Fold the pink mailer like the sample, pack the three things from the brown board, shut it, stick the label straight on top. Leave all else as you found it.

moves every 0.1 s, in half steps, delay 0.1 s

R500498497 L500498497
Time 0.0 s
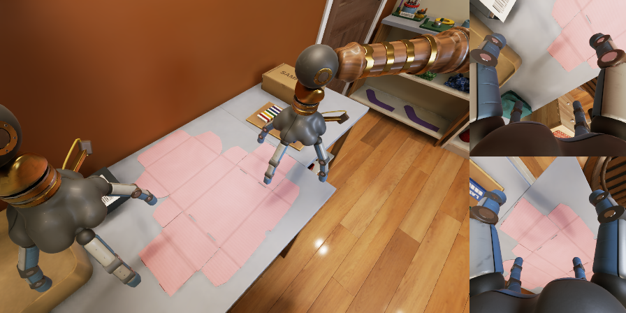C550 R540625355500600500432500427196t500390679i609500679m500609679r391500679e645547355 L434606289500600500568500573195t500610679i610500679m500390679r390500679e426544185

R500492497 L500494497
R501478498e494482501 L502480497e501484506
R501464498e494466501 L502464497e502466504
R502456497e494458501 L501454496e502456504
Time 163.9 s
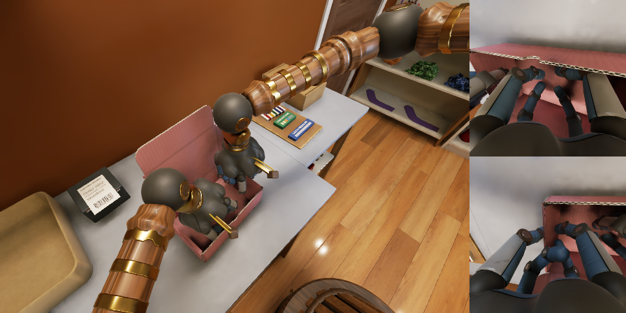C550 R505641346509599510401510495027t500486682i528504682m502532685r525500613e591549381 L487648322526592529510528404034t500533678i521500679m500480680r464499679e462578197

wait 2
R496494496
R496490496
R496488496
hold
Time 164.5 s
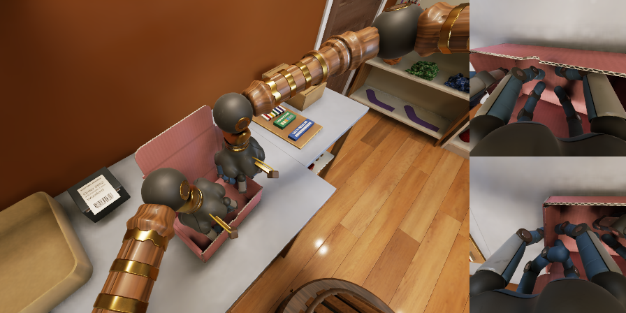C550 R505641346509599510401510495027t500486682i528504682m502533685r525500613e591549381 L487648322526592529510528404034t500533678i521500679m500480680r464499678e462578197

hold
hold
Rt500507494i490496498m498490498
Ri489496497m498487496
Rt500508493
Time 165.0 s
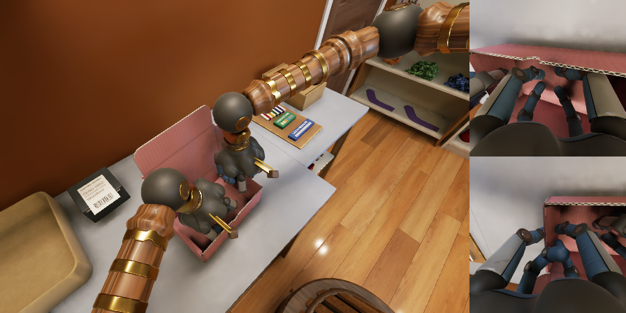C550 R505640346509599510401510495027t500486682i528504683m502533685r525500613e591549381 L487648322526592530510528404034t500533678i521500679m500480680r464499678e462578197

Rt500516489m498491497
Rt500522486i491496497m497493499
Rt500525485m497494499
Rt500522488i492495497
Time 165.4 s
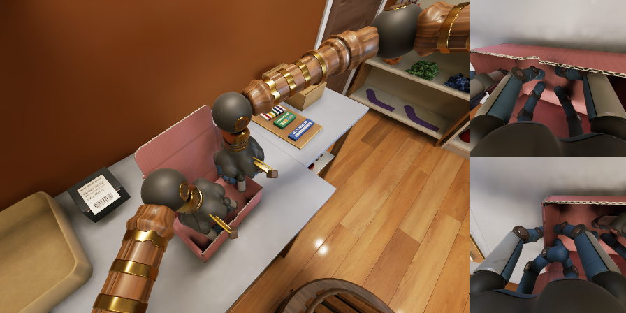C550 R504640346509599510401510495026t500484680i526504683m502530685r525500613e591549381 L487648322526592530510528404034t500533678i521500679m500480680r464499678e462578197

hold
hold
hold
R496488496
R496484496
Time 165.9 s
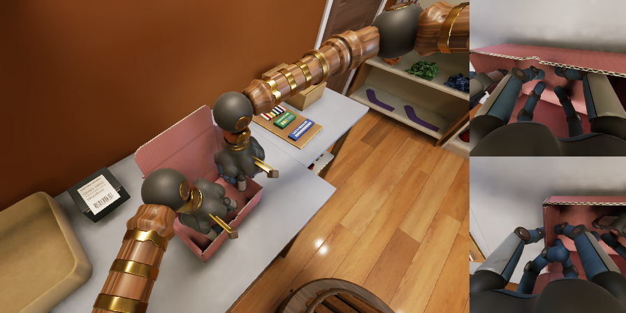C550 R505640346509599510401509495025t500486681i526504683m502530686r525500613e591549381 L487648322526592530510528404034t500533678i521500679m500480680r464499678e462578197

hold
hold
hold
Rt500508497i487496495m498485494
Rt500512495i484495493m498484494
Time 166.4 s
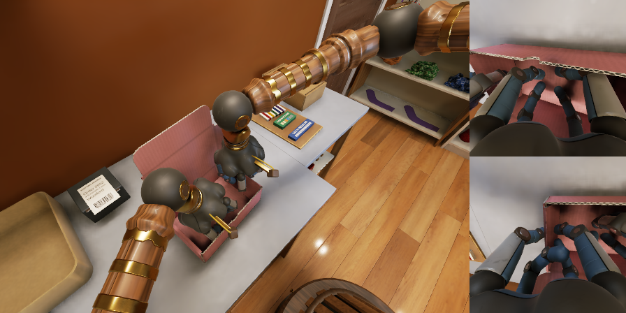C550 R504639346509599510401510495025t500486680i526504683m502531686r525500613e591549381 L487648322526592530510528404034t500533678i521500679m500480680r464498678e462578197

Rt500516493
Rt500523488i489495495m497491497
Rt500528482m496493497
R499492496t500528481i491494496
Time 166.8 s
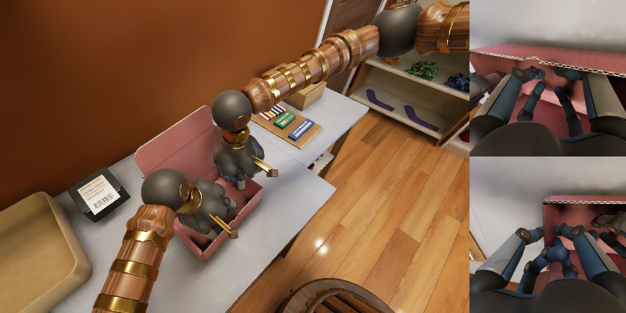C550 R504639346509599510401510495022t500484683i523504682m503526684r525500613e591549381 L487648322526592530510528404034t500533678i521500679m500480680r464498678e462578197

Ri492493496m495493497
hold
hold
R497492497494500505500
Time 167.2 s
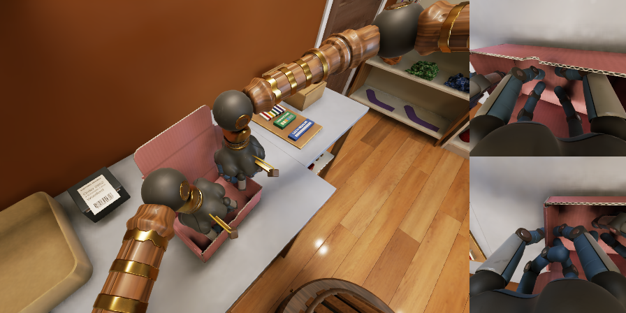C550 R505639346509599510401510495021t500487681i522505681m502527685r525500613e591549381 L487648322526592530510528404034t500533678i521500679m500480680r464498678e462578197

R499492499488500511500
R501490499484502512500
R500490500484502512500e541510512
R499492499485500514500e542510510
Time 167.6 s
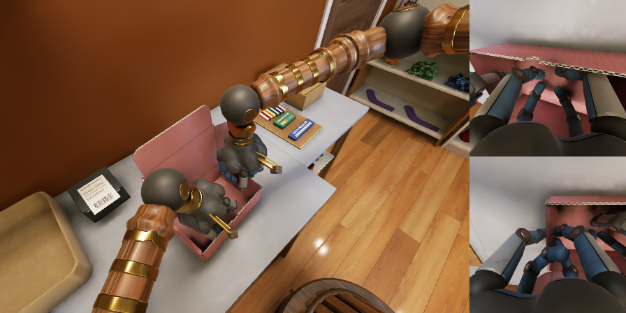C550 R505639346503600503400503495020t500488680i522505681m502528685r525500613e598551383 L487648322526592530510528405034t500533678i521500679m500480680r464498678e462578197

R499492499485500514500e539514507
R497490497490502509500
hold
R496490496
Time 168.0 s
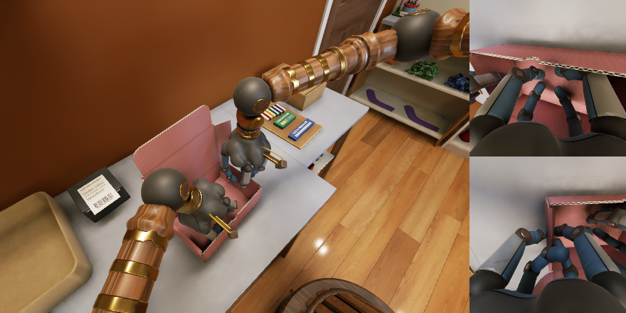C550 R505639347495600494400494495020t500489679i522506681m502528685r525500613e606554385 L487648322526592530510528405033t500533678i521500679m500480680r464498678e462578197

hold
Rt500502499i491494498m498497498
Rt500503499i485493493m498484494
Rt500505498
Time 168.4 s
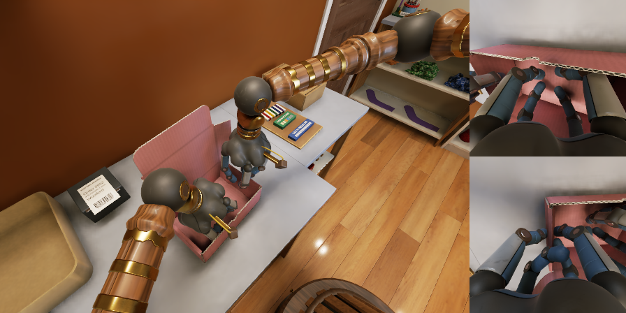C550 R505639347494600494400494495021t500488680i523506682m502528685r525500613e606554385 L487648322526592530510528405033t500533678i521500679m500480680r464498678e462578197

Rt500510494i485495492m498487495
Rt500516490m497490496
Rt500521486i487495494
Rt500525483
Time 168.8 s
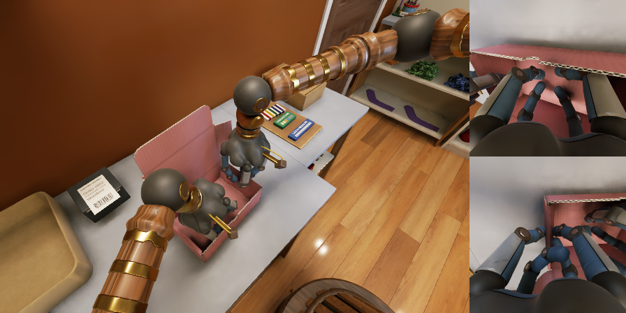C550 R505639347494600494400494495020t500484682i520503681m502523683r525500613e606554385 L487648322526592530510528405033t500533678i521500679m500480680r464498678e462578197

hold
hold
hold
R501494499488500508500
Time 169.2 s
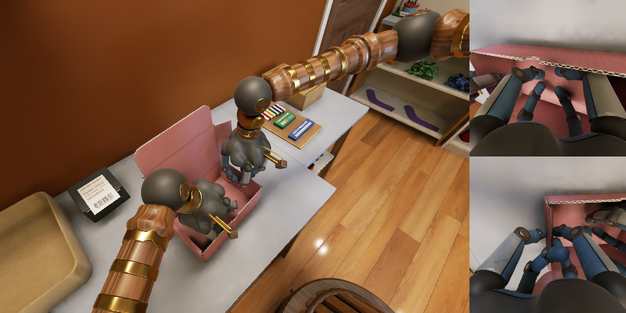C550 R505639347494600494400494495018t500487680i520504681m502524684r525500613e606554385 L487648322526592530510528405034t500533678i521500679m500480680r464498678e462578197

R503494500480500516500
R503494500485502514500
hold
R497492497
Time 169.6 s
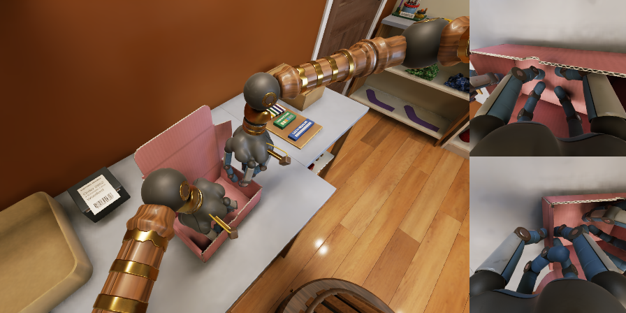C550 R505639347486598485401486496017t500488679i520505681m502525684r525500613e614558385 L487648322526592530510528404034t500533678i521500679m500480680r464498678e462578197

hold
Rt500503500i492495499m498495497
Rt500505499i485494492m498484493
Rt500508499
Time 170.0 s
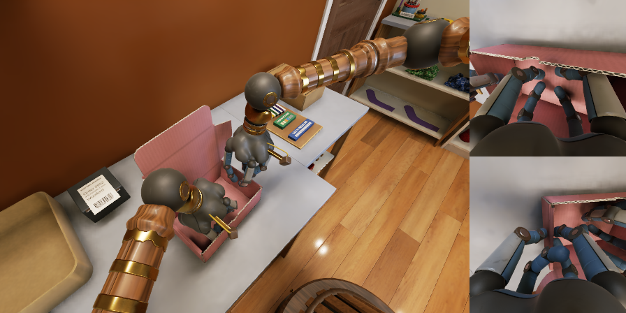C550 R505639347486598485401485496018t500487680i520505682m502525684r525500613e615558385 L487648322526592530510528404034t500533678i521500679m500480680r464498678e462578197

Rt500513495i484495491m498486494
Rt500517491i485495492m497487494
Rt500521487m497488494
Rt500520487i485494493m496488495
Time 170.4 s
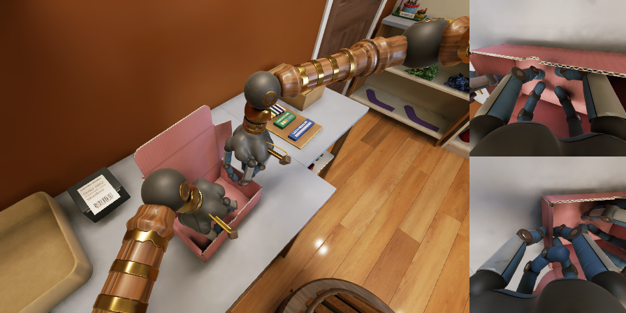C550 R505639347486598485401486496017t500486682i520505681m503523683r525500613e614558385 L487648322526592530510528405034t500533678i521500679m500480680r464498678e462578197

hold
hold
hold
R496498496504500496500t500504497i491496496m497491496
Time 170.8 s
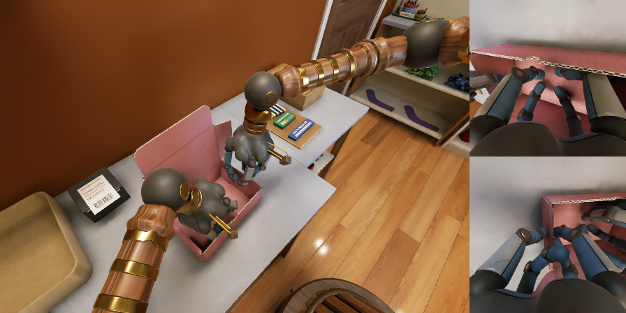C550 R505639347486598485401485496016t500487681i519505681m502523683r525500613e615558385 L487648322526592530510528404034t500533678i521500679m500480680r464498678e462578197

R493502493512500489500
R492506494515500486500t500506496
R493510493515500486500t500511494m497493497
R495514494515500486500m497494498
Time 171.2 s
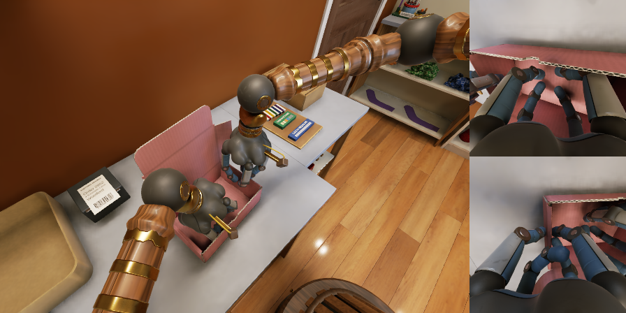C550 R504639347492599492400492495017t500484681i519504681m502521682r525500613e608555385 L487648322526592530510528405033t500533678i521500679m500480680r464498678e462578197

R495516494515500486500e442484488
R493520493515500486500
R492522494515500486500
R492524494515502486500
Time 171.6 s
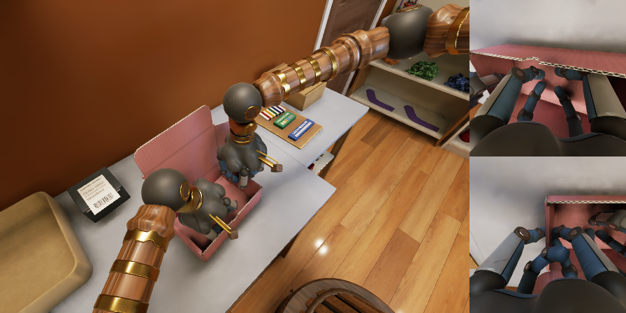C550 R504640346503600503400503493016t500485681i518504680m502520682r525500613e597551383 L487648322526592530509528405033t500533678i521500679m500480680r464498678e462578197

R492528494515502486500
R493528493516500488500
R493526493515500489500
R495522494510502493500
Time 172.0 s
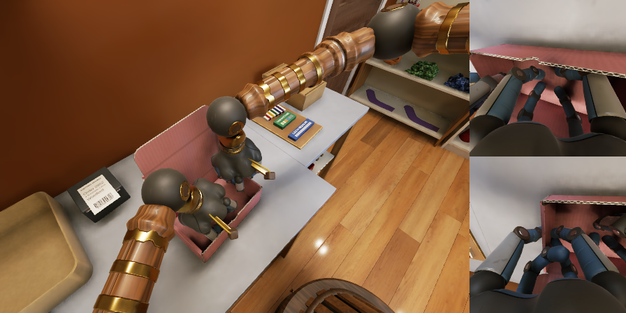C550 R503642346513598514401514494015t500483682i516504680m503518681r525500613e586549379 L487648322526592530509528405033t500533678i521500679m500480680r464498678e462578198

hold
hold
hold
hold
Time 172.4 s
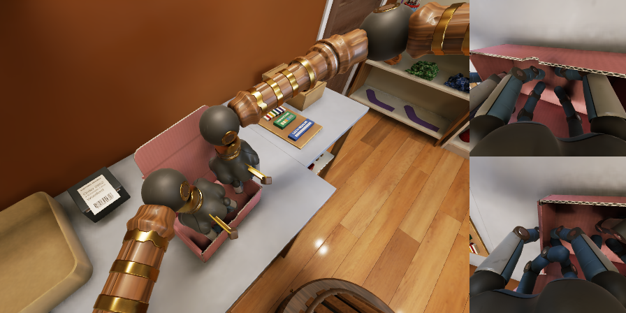C550 R503642346516597519402518495015t500482682i516504680m503517681r525500613e582548377 L487648322526592530510528405033t500533678i521500679m500480680r464498678e462578197

R497516494
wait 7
R497506494t500515494
R497500494t500520491
R497500494t500521490
R497500494t500525486
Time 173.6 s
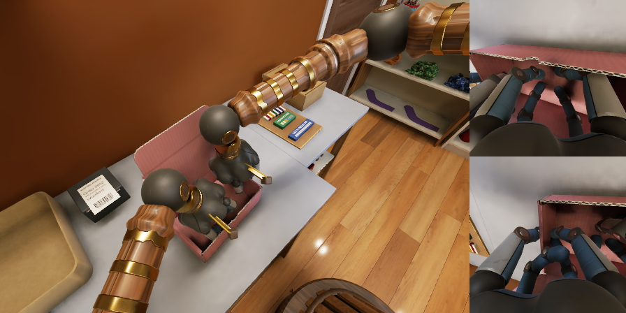C550 R503642346516597519402518494016t500483683i516505680m503518681r525500613e582548377 L487648322526592530510528405033t500533678i521500679m500480680r464498678e462578197

Rt500529482
Rt500529481m496495498
Rt500506497i499494499m496498499
Rt500510494i485492492m496485492
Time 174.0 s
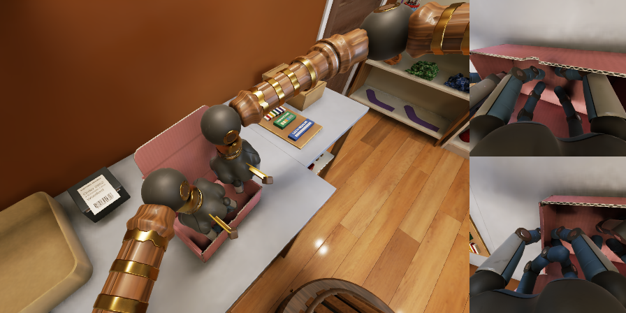C550 R504642346516597519402517495014t500485682i516506680m503519682r525500613e583548378 L487648322526592530510528404034t500533678i521500679m500480680r464499678e462578197

Rt500514491
Rt500521487
Rt500527483m496489494
Rt500528482m496489494
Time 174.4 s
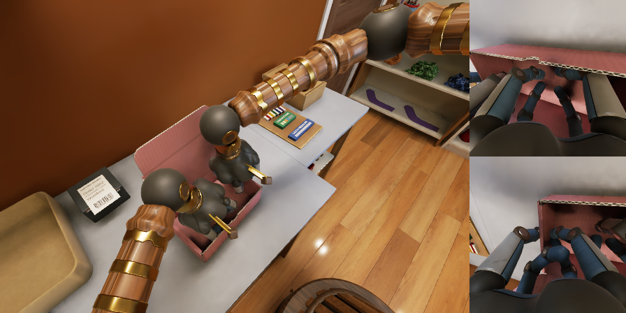C550 R503642346516597519402517495014t500483682i515503679m502516680r525500613e583548377 L487648322526592530510528405034t500533678i521500679m500480680r464498678e462578197

Rt500528481
hold
hold
hold
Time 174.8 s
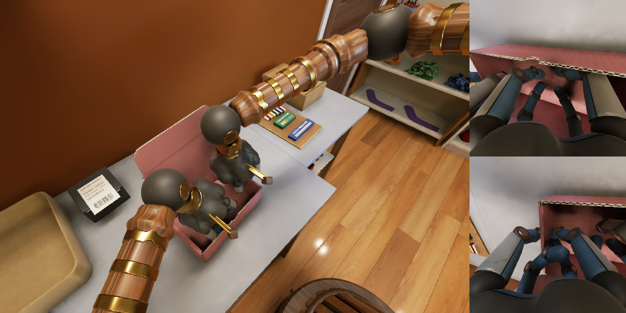C550 R503642346516597519402517495013t500484681i514504679m502516680r525500613e583548377 L487648322526592530510528405034t500533678i521500679m500480680r464499678e462578197

R495504494
R495510494e492500494
R495514494
R495518494
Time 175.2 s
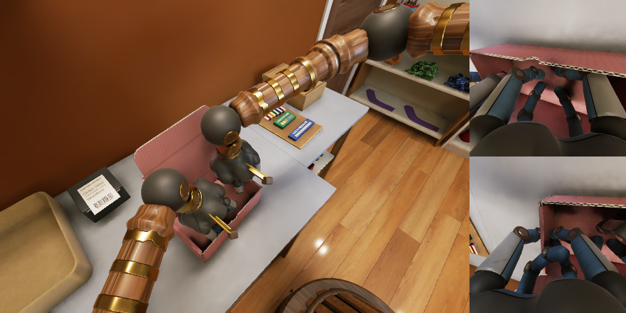C550 R503642346516597519402517495012t500485680i514504679m502516680r525500613e583548377 L487648322526592530510528405034t500533678i521500679m500480680r464499678e462578197

R495518494
hold
hold
R496524493499502501500t500507497i492497496m498493497
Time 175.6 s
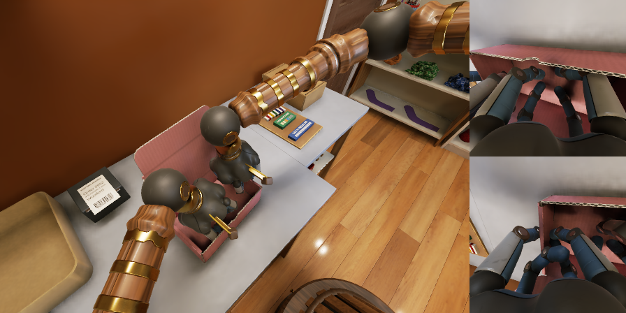C550 R503643346516597519402518494012t500484680i513504679m502515680r525500613e582548377 L487648322526592530509528405033t500533678i521500679m500480680r464498678e462578197

R496532493t500509496
R496534493m498494497
R497528494t500510496r500500501
R500530494t500510496r499500504
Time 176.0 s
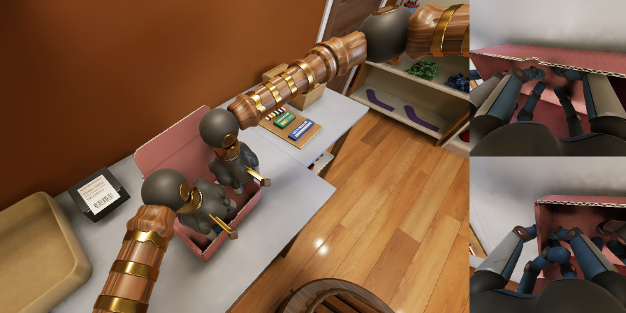C550 R503644346516597518402518495013t500481682i512502678m501513678r526500610e582549376 L487648322526592530510528405033t500533678i521500679m500480680r464498678e462578197

R500532494t500510496i496499498r498500505
R503534494
R503536494t500510496r498501505
hold
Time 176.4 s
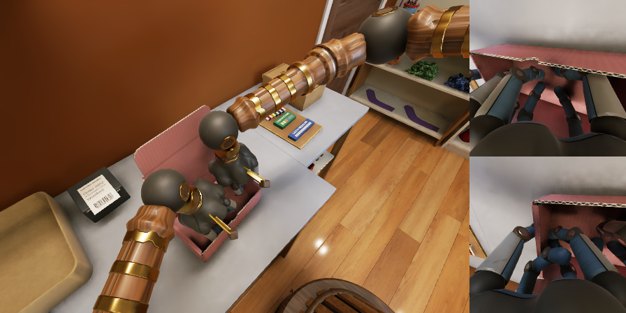C550 R502645346516597519402517495014t500479683i512501678m501512678r527500608e581550376 L487648322526592530510528405033t500533678i521500679m500480680r464498678e462578197

Rt500510496
Ri497500498r498502506
hold
hold
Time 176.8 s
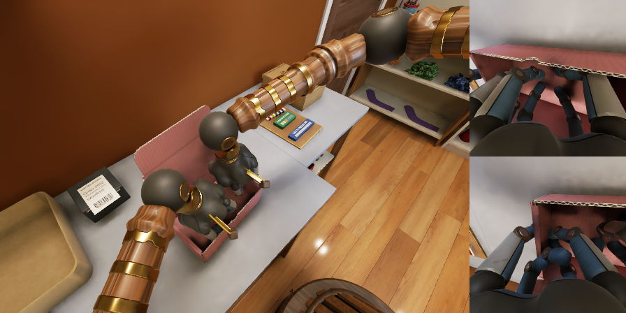C550 R502646346516597519402517495014t500479684i512501678m501512678r527500607e581550376 L487648322526592530509528405033t500533678i521500679m500480680r464498678e462578197

hold
hold
R503518494
R503508494
R503506494
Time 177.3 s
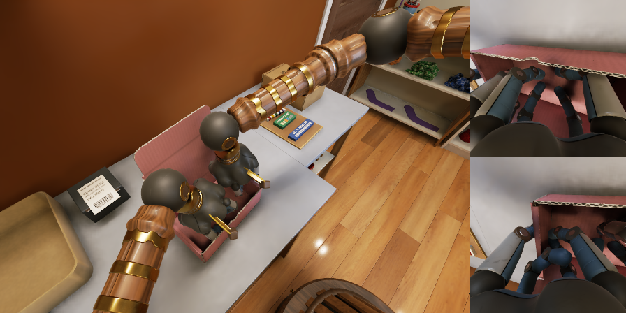C550 R502646346516597519402517495014t500480684i512501678m501513678r527500607e582550376 L487648322526592530509528405033t500533678i521500679m500480680r464498678e462578197

Rt500510496r498499506
Rr498498506
hold
Rt500495501i503500501m500503501
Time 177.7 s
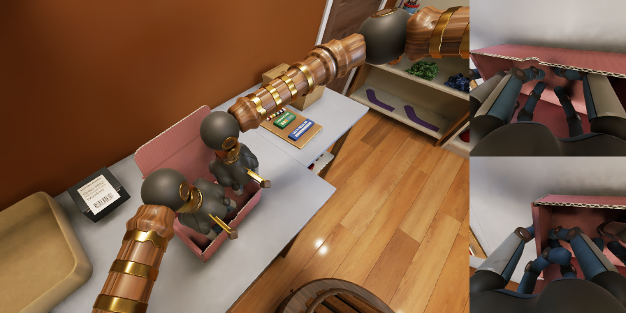C550 R503646346516597519402517495014t500480684i512501678m501513678r527500609e582550376 L487648322526592530510528405033t500533678i521500679m500480680r464498678e462578197

Ri503500500m500503500
Rt500495501r498498506
Rt500495501i503500500m500503500r498499506
Rt500495501i503500500m500503500r498500505
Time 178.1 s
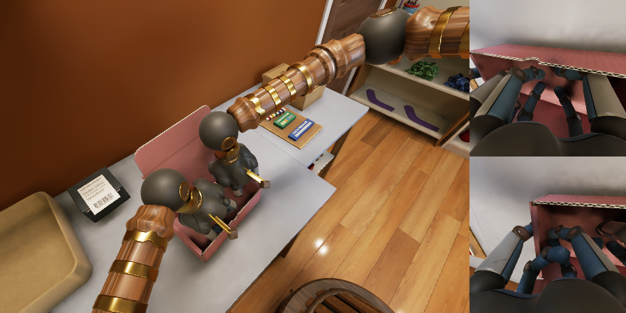C550 R502645346516597519402517495021t500475685i515501678m501515678r526499611e582550376 L487648322526592530510528405033t500533678i521500679m500480680r464498678e462578197

Rt500495501i503500500m500503500r499501505
Rt500496500i503500500m500503500r499502504
Rt500498499i503500500m500503500
Rt500498499i503500500m500503500r499502503
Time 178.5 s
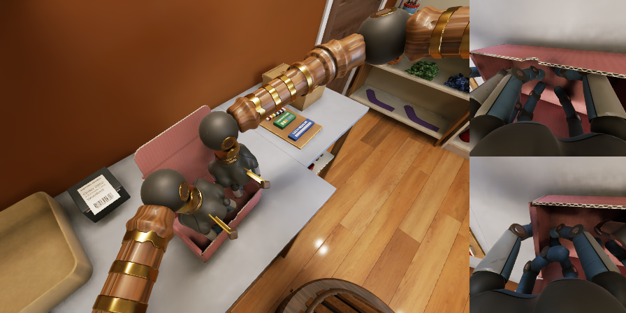C550 R502645345516597519402517495030t500469686i518501678m501518678r526500613e582550376 L487648322526592530510528405033t500533678i521500679m500480680r464498678e462578197

Rt500498499i503500500m500503500r500501502
Rt500498499i503500500m500503500
Rt500498499i503500500m500503500
Rt500498499i503500500m500503500
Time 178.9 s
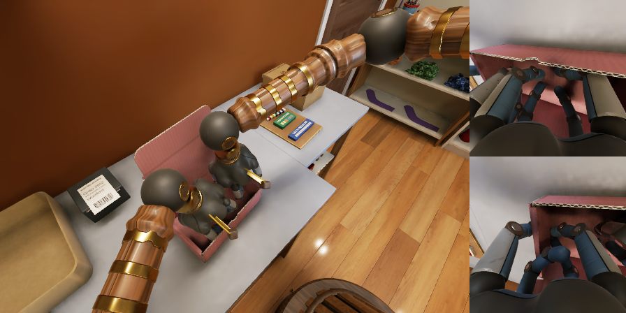C550 R502645345516597519402517495036t500467685i521501677m501522678r526501613e582550376 L487648322526592530510528405033t500533678i521500679m500480680r464498678e462578197

R504504502t500494497i507500500m500507500
R506486503493500504500t500492497i507500500m500507500
R507464505485500511500t500490498i507500500m500507500e540486529
R507446507484500515500t500488498i507500499m500507499
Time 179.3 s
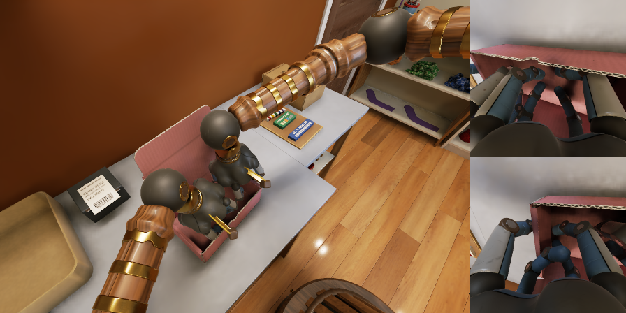C550 R503644345515598517401516495047t500461682i527501677m501527678r526501614e584550377 L487648322526592530510528405033t500533678i521500679m500480680r464498678e462578197

R507438507484500515500t500492498i508499499m500507499
R507434505482500513500t500497498i509499500m500508500
R507436505482500513500t500501499i511499502m500510501
R515452505484500512500i512500502m500511501e552494521 L507518502494500505500
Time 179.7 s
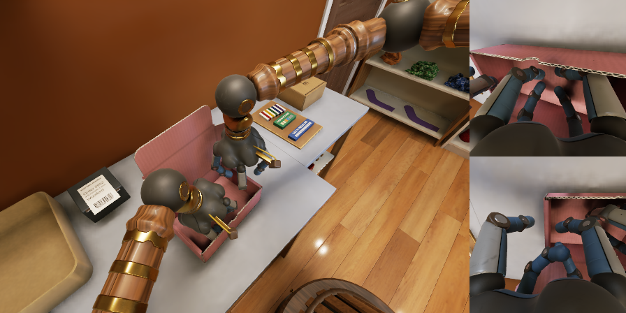C550 R503631346503600505400504493065t500451680i535500676m501535677r526501615e595546384 L487648322526592530510528405033t500533678i521500679m500480680r464498678e462578197

R525468507487500509500i509500502m499509502 L508516503484500512500
R529478508490500509500m499506501 L508510503481500515500
R528482507491500508500 L508498500485500514500i493500499m500507499
R518488502m500501500 L507472496491500508500e485474528
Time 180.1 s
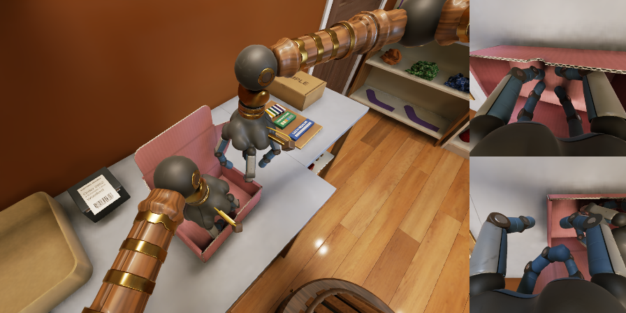C550 R508622348494600494400494493075t500452679i547500679m500547679r526501615e611546389 L487648323517597519507519402036t500535679i521500679m500480680r462499679e459573207

R507494499497500500500 L505446490t500503501i493500499m500507499r492501502e483470511
L506422480t500501501r497500501e480468494
L510414469500498500500t500501500
L508418455
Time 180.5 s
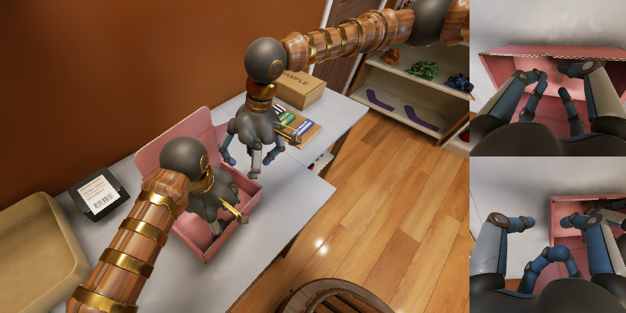C550 R509621348493599492400493494076t500452679i547500679m500547679r526501615e612546389 L488638321515597517507516402035t500541681i514500679m500487679r452501683e456568207

L503428441500500497500i499500500
L495446421502500496500m500501500e492484420
L484464406504500496500e500490400
L472474401503500494500e509494391
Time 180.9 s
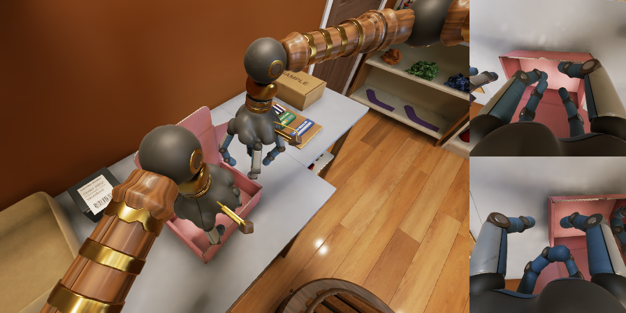C550 R510621348493599492400493494076t500452679i547500679m500547679r526501615e612546389 L488623308515597519508517402035t500542681i513500679m500487679r451501683e453564194

L460478406503500494500i499500500e514492394
L446480414505500493500e518488399
L432482424505500493500e519486409
L425482430505500493500e520484422
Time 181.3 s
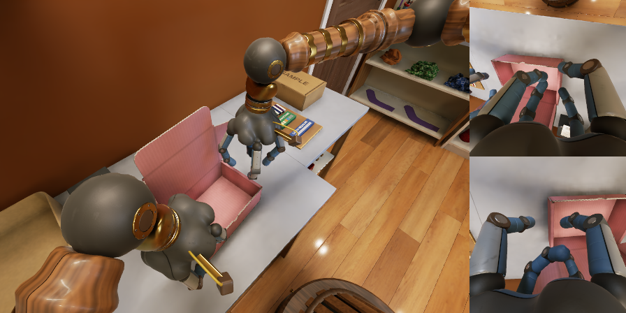C550 R509621348493599492400493494076t500452679i547500679m500547679r526501615e612546389 L480617288519596523509521403035t500542681i513500679m500487679r451501683e456562169

L426484437504500496500e518484437
L453490461503500497500
L486496488
hold
